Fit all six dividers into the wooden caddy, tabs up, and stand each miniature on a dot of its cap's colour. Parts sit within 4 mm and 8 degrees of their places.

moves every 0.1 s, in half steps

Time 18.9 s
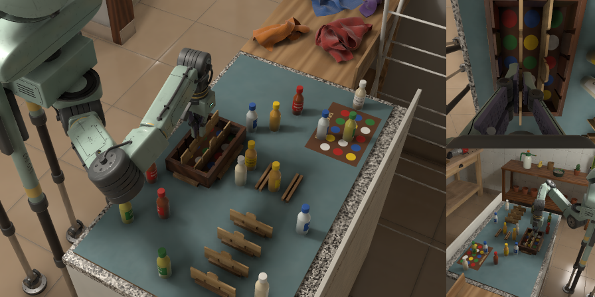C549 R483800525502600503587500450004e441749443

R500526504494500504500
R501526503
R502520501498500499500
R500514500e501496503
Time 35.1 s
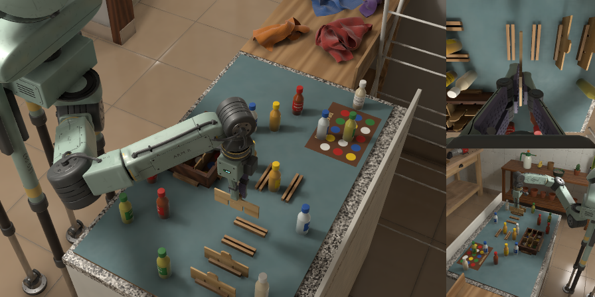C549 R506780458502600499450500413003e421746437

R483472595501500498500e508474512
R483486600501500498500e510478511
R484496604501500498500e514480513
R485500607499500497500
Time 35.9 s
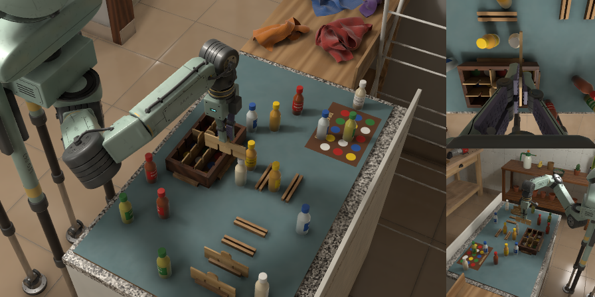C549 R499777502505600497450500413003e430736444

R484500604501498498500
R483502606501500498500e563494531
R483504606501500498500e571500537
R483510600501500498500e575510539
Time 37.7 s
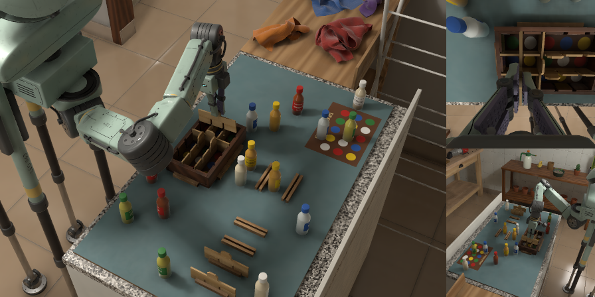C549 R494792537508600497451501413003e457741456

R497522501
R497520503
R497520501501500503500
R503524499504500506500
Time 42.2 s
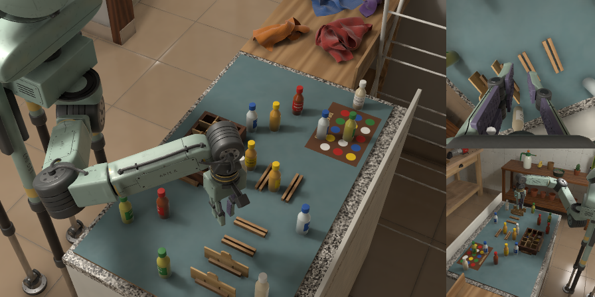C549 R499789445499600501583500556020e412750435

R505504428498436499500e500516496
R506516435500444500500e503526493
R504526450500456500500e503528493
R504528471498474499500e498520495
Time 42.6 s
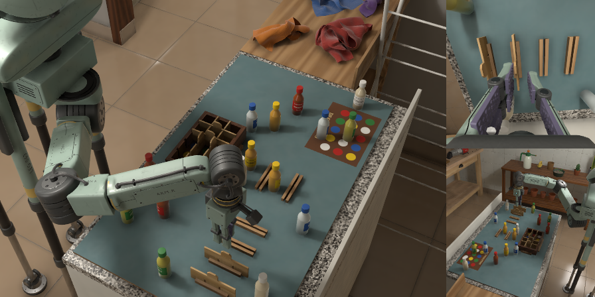C549 R500792432499600501554500584020e413754433

R501524487498488499500
R499514497
hold
hold
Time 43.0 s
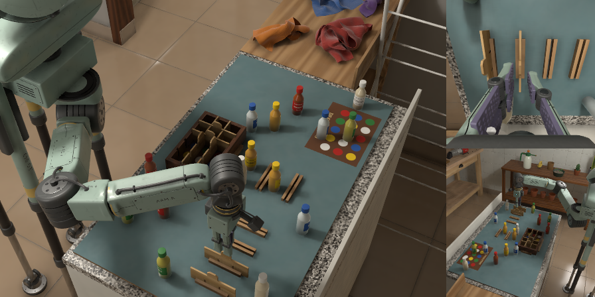C549 R500795430500600500550500587020e413756433

hold
R498514499
R499530497
R499542497
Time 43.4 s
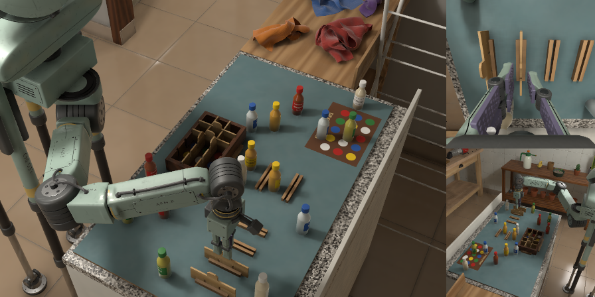C549 R500799430499600500550500587020e412758432

R500544500
R500534500e494512498
R500520500500500500480
R500508500
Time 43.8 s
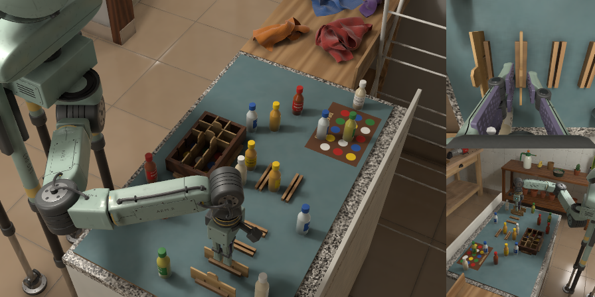C549 R500805430499600500550500587019e411761432

R500504500
hold
hold
hold
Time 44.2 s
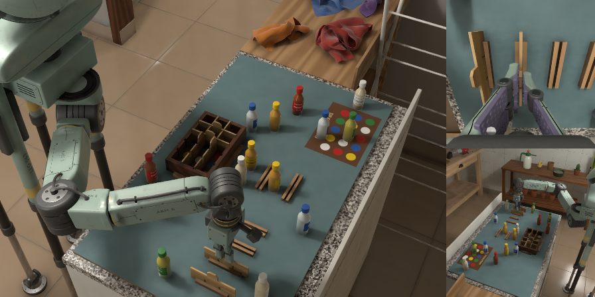C549 R500806430500600500550500587004e411762432

R500480500
R499458502
R499432508
R498416521e503448512
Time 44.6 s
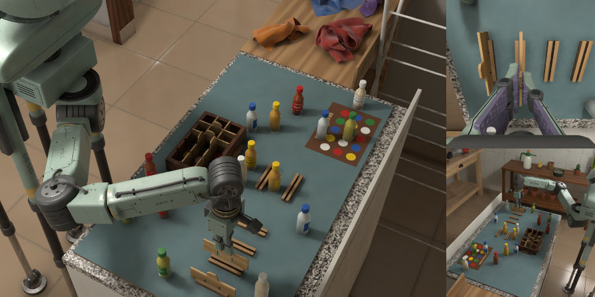C549 R499795431500600500550500587003e412758432

R493410541e498420521
R488418562501500503500e497424523
R487432581e498446519
R486452594503500503500e498464514
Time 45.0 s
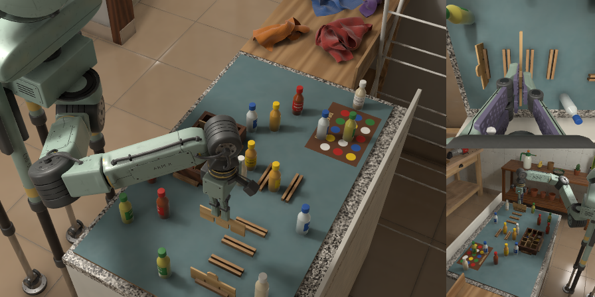C549 R497779445499600500550501587003e411744437

R483474601e502478510
R482488608503500503500e505480509
R481498609503500503500e515494504
R481502609503500503500
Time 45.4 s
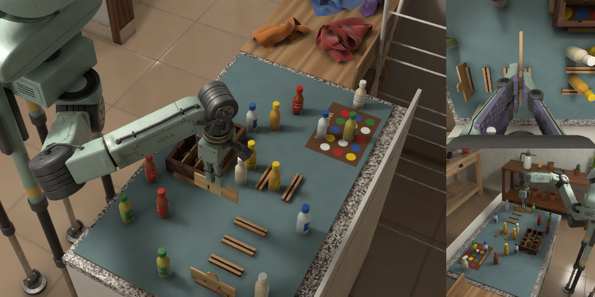C549 R494777467497600501550501587003e413739438

R481502609505500504500
R483500610e528482512
R482500608503500503500e528474516
R482500608e539486515
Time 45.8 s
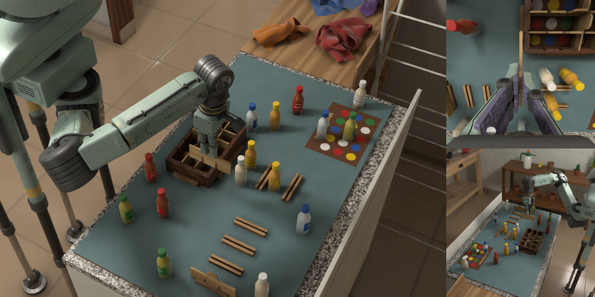C549 R491777488495600502550501587003e418736441

R483500610503500503500e551496513
R484504608505500504500e567512511
R483508600e564510514
R485516585e559514514
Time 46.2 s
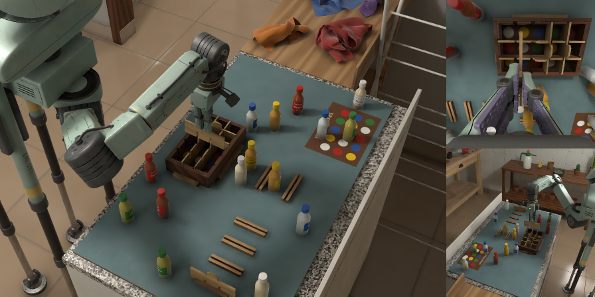C549 R487778512493600503550501587003e431736444

R490524559502500501500e551528507
R497528533e535530500
R499524513e516518498
R500514504e503506497
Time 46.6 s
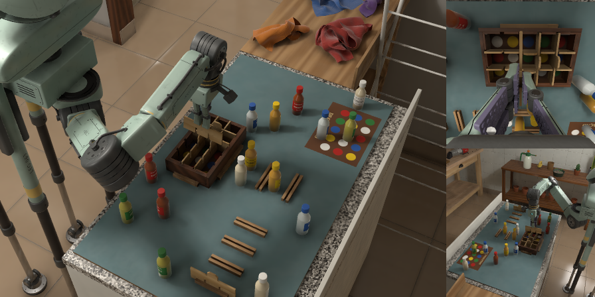C549 R486783519492600504550500587003e439740445

R500506500
hold
hold
hold
R500516500
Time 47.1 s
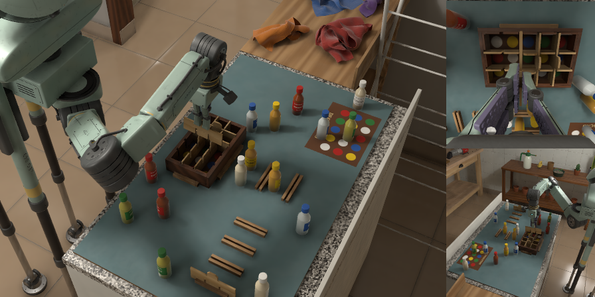C549 R486784519492600504550500587003e438741445

R499532497
R499538497
R499536497e499514493
R503530499e498508495
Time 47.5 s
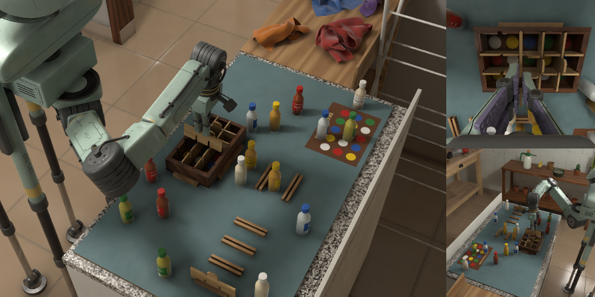C549 R486791518492600504550500587003e439744443

R503524499
R503520499
R500520500499500497500
R497522501496500494500
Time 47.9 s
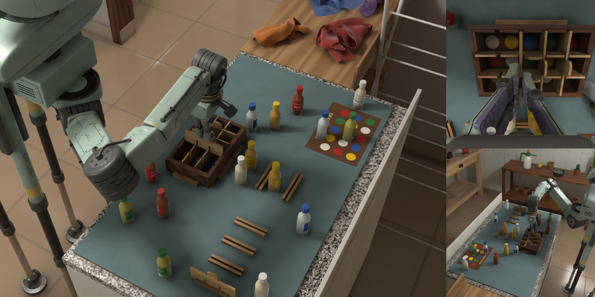C549 R486796518493600504550500587003e439746443

R495524502496500489500
R495528502496500489500
R495526502497500492500e494502498
R497520501e497498501
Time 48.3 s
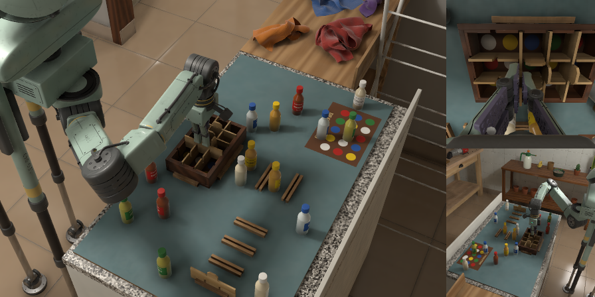C549 R485801519500600500550500587003e438747442

R499514502
hold
R500502500
hold
hold
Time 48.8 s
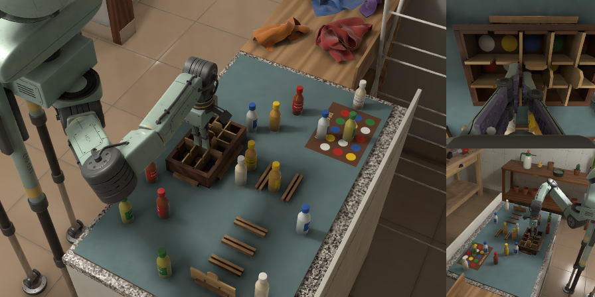C549 R485803519500600500550500587003e438747442

R500500500500500500514
hold
hold
hold
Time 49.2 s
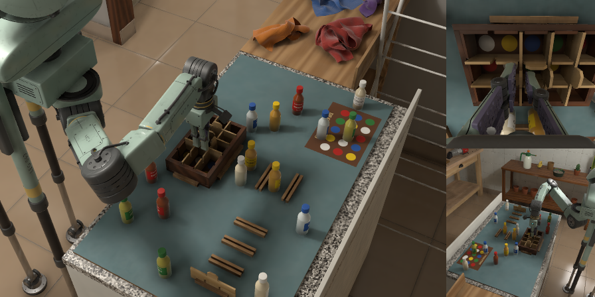C549 R485803519500600500550500587018e438747442

hold
hold
R500488500
R500470500
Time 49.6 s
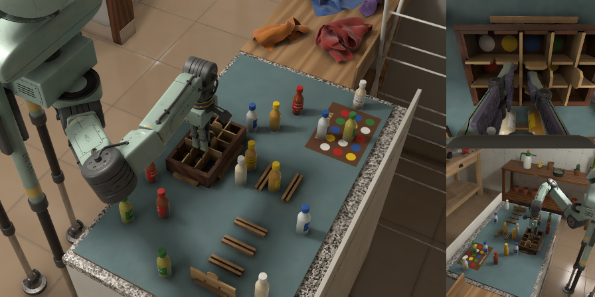C549 R485802519500600500550500587020e438747442

R501452494500506500500
R502440481500516500500e477472503
R503446462499532502500e458468497
R506466441499550502500e443474491
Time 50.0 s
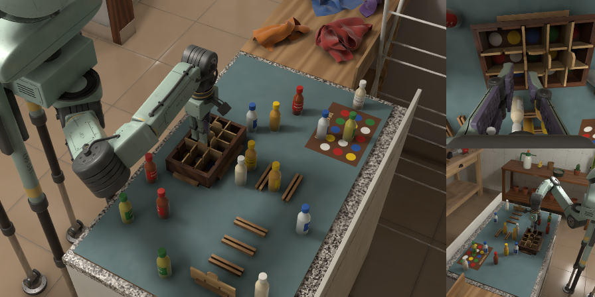C549 R485791515500600500560500580020e433742442

R507486429500562500500e436484488
R506496424500566500500e436494486
R505500428500564500500e456520481
R506500426500566500500e460522483
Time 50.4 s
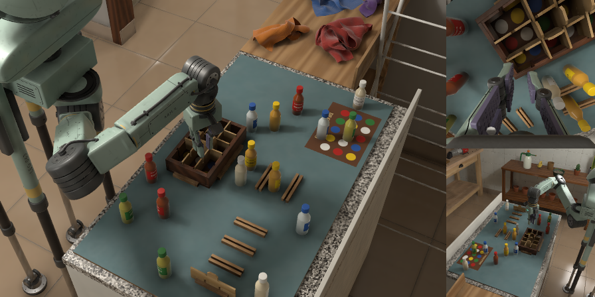C549 R486789501500600501587500550020e420741439

R507502427498564499500e454502491
R506500426497566501500e451488498
R506500426499566502500e454484502
R507500427500564500500e457484503
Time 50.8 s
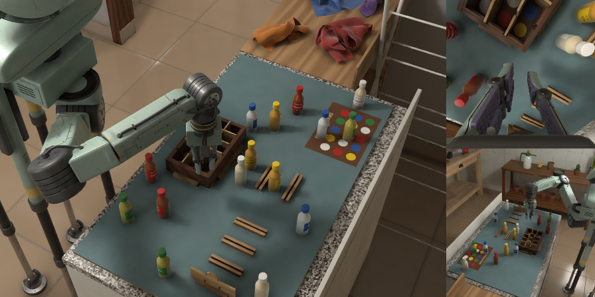C549 R487789484499600501600501498020e411741438

R507500427498564499500e469504496
R506500426498564499500e478520491
R506500426500564500500
R506500426498562499500
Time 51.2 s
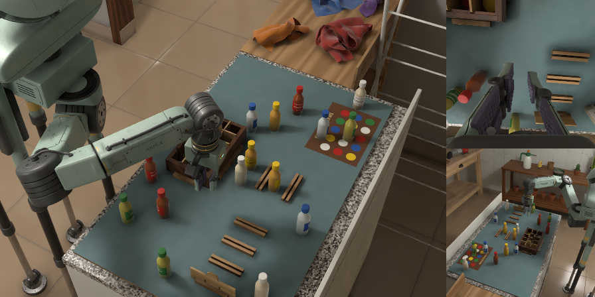C549 R488789470500600501590500457020e405743437

R505500428497564501500
R507500429500564500500e483482508
R507500427500564500500e489500500
R506500426498564499500e496516494
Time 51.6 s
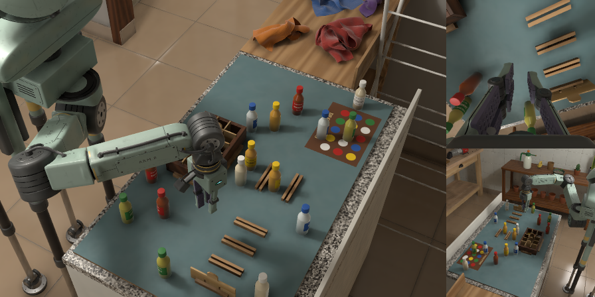C549 R489789453500600501556501417020e401741437

R506500424498566499500
R506500426498564499500
R507498429498564499500
R507500429500564500500e507486505
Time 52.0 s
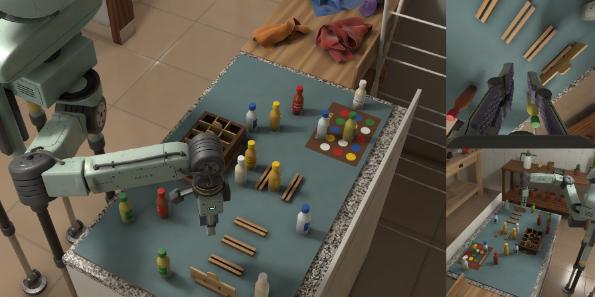C549 R490789437500600500512500401020e401742437

R506502426500564500500e508486506
R506502426498564499500e509490504
R506508435498558499500e513496501
R505520443498550499500
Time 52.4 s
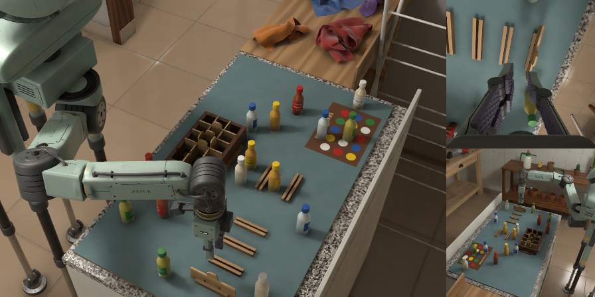C549 R492790421500600501465501406020e403740438

R503526462500534500500
R502526479500518500500
R501518492498506499500
hold
